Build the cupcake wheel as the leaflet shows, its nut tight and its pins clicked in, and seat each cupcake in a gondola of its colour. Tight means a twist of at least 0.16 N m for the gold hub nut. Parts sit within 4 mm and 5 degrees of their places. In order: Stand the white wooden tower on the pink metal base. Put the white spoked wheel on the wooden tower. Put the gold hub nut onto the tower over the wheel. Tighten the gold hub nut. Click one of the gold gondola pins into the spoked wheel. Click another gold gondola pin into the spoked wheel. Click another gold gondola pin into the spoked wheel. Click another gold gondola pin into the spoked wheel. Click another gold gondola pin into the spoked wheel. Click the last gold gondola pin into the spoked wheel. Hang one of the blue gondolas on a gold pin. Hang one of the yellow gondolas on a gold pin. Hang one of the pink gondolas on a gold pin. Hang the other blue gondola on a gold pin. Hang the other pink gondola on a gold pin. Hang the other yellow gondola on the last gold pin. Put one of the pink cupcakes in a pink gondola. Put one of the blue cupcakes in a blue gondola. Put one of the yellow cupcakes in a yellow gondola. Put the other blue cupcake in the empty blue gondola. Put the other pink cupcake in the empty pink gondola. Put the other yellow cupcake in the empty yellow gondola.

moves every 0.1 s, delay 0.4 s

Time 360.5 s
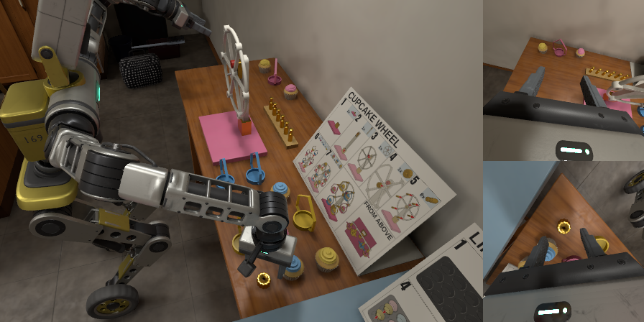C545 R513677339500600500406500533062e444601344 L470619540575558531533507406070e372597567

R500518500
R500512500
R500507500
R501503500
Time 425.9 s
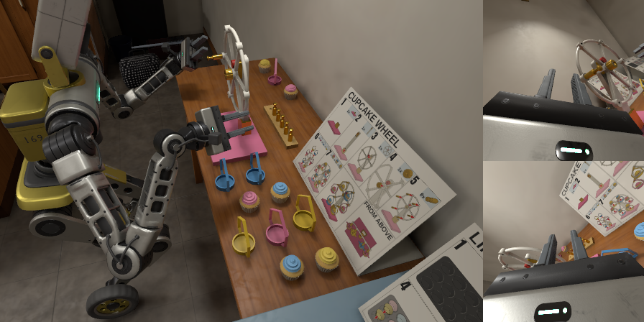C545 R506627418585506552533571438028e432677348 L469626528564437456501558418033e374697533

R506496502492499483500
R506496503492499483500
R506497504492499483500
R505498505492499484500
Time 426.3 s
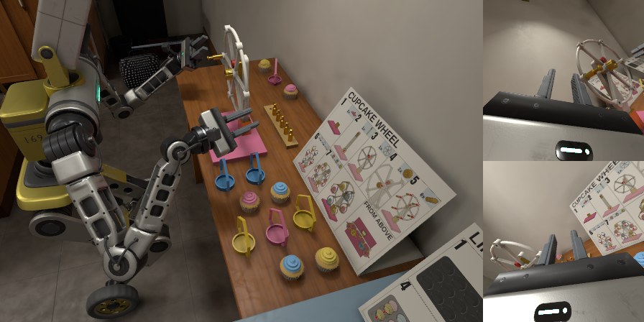C545 R509625419585490552549552430028e429679348 L469626528564436456501558418033e374697532

R505498505492498484500
R506499505491498483500
R506499505491498483500
R505499506491497484500
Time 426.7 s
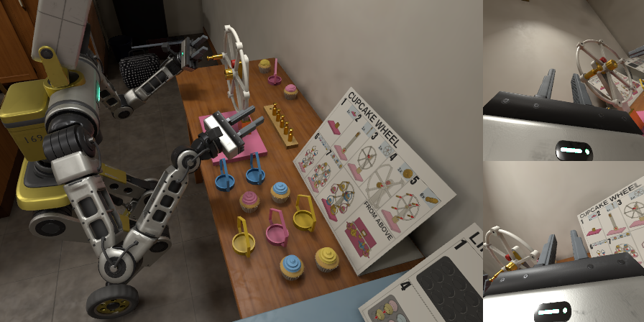C545 R511624420580475555560528425028e428679346 L469626528564436456501558418033e374697532

R505500507491496485500
R505502508491496485500
R505502508490496484500
R505502508490496484500
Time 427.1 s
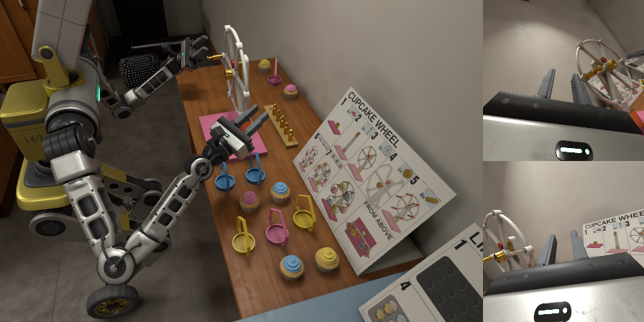C545 R514624423568463564568498426028e429674343 L469626528564436456501558418033e374697532

R505503508490495485500
R505504509490495485500
R504503509490495485500
R504504509490495486500
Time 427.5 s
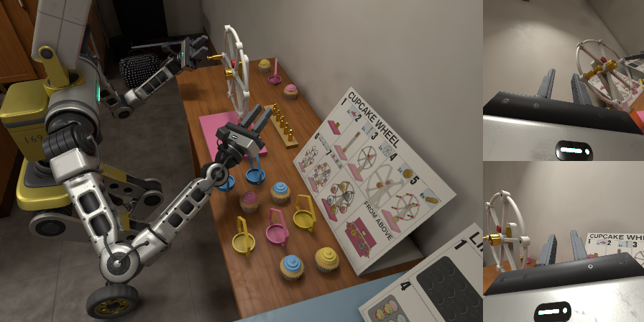C545 R516624427554458573568470433028e434668341 L469626528564436456502558418033e374697532

R504505508490496487500
R503503505494497492500
R501501502498499497500
hold
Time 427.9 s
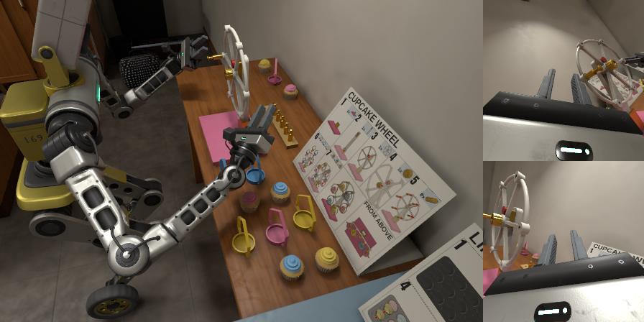C545 R518626431538460583563446445028e440662342 L469626528564436456502558418033e374697532

hold
R502502504496498494500
R504504508491496487500
R505506509489495485500
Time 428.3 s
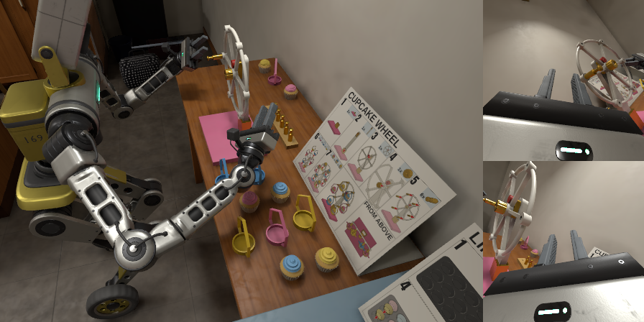C545 R519627432535461585561440448028e442660343 L469626528564436456501558418033e374697532

R504507509489495485500
R504507509490496485500
R505507509490496485500
R505508509489496486500
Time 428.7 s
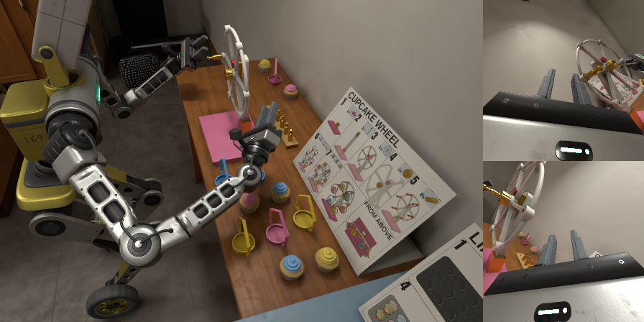C545 R520628435525466591553426458028e447658346 L469626528564436456502558418033e374697532

R505508509489496486500
R505509508489496485500
R504509508489496485500
R504509508489497485500
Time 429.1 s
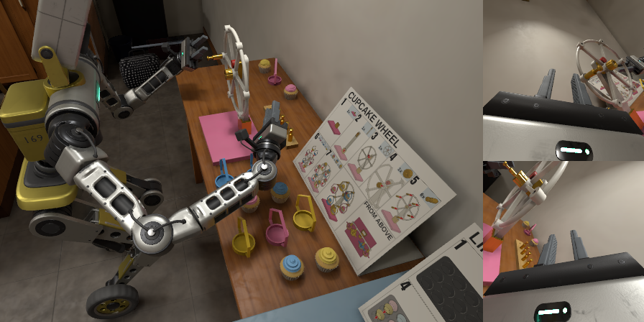C545 R522632439511479597534409477028e453655351 L469626528564436456502558418033e374697532

R505510508489497485500
R505511508489497486500
R504511507489497486500
R504511507488497485500
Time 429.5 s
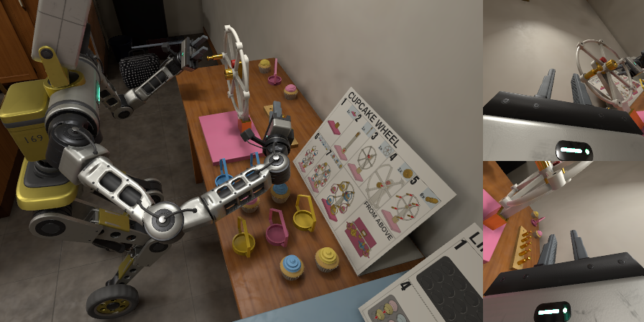C545 R524636443503492600515401492028e458652357 L469626528564436456502558418033e374697532

R505511507488498485500
R504512507489498485500
R504512506489498485500
R504513506489498485500
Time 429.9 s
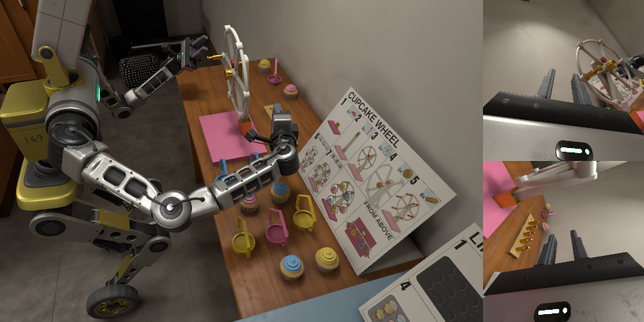C545 R526641446498512599489401512028e462648362 L469626528564436456502558418033e374697532

R504512506489498485500
R503513505488498486500
R503512505488499485500
R503513505489499485500
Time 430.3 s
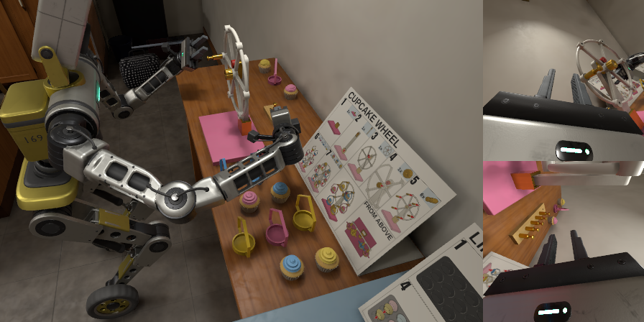C545 R528646449499527596469408525028e465645365 L469626528564436456502558418033e374697532

R503513503489499485500
R503513503489499485500
R504513504489499485500
R504513504488499485500
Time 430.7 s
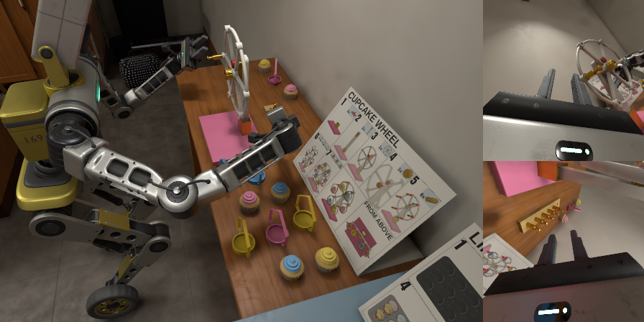C545 R529652451505543590449424539028e466642366 L469626528564436456502558418033e374697532

R504513504488499485500
R504513504489499485500
R504513505489499485500
R505513506489499485500
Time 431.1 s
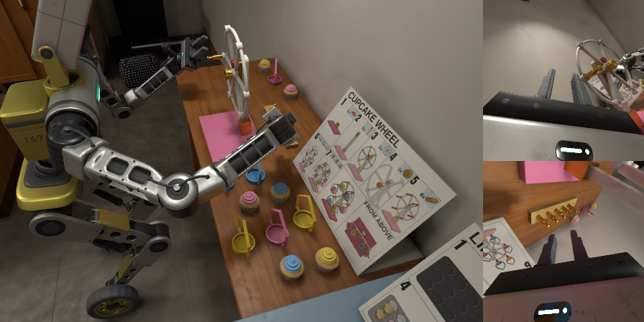C545 R531658453515556581432446550028e466640366 L469626528564436456501558418033e374697532

R505514506489499486500
R505515506490499487500
R505513507492499488500
R505512507493500491500
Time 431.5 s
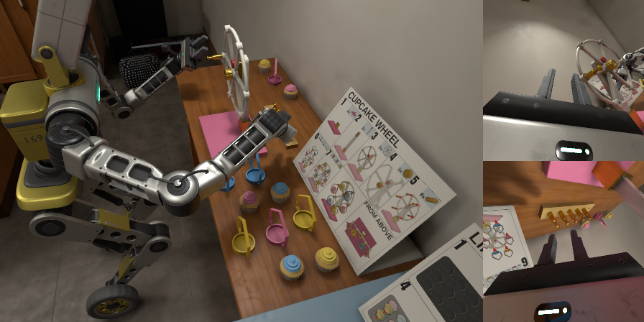C545 R533665455530565570421476556028e466639366 L469626528564436456502558418033e374697532

R505511506495500493500
R504508505497500495500
R503506504498500498500
R502504503
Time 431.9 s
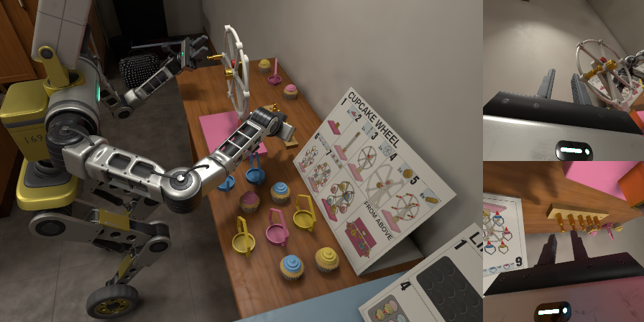C545 R535670458539567563418494557028e467639369 L469626528564436456501558418033e374697532

hold
hold
hold
hold
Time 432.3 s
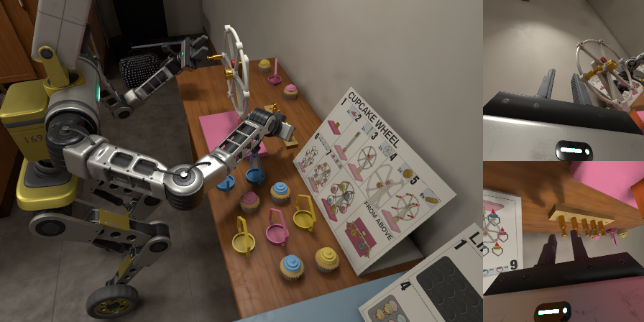C545 R537673460542568561418500557028e468639371 L469626528564436456501558418033e374697532

R504505504
R508511510
R511516515
R513518517
R511516515
R509512512
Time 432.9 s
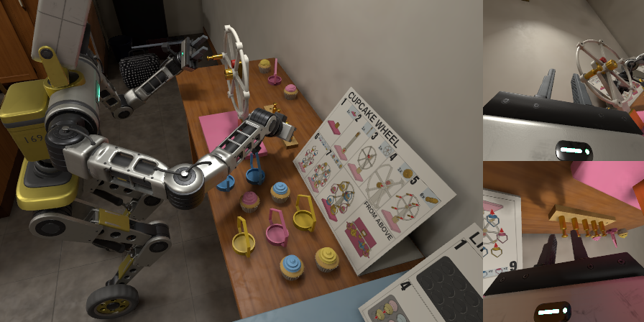C545 R538674461542568561418500557028e469640374 L469626528564436456502558418033e374697532

R506509508500500499500
R503506505
R502503502
hold
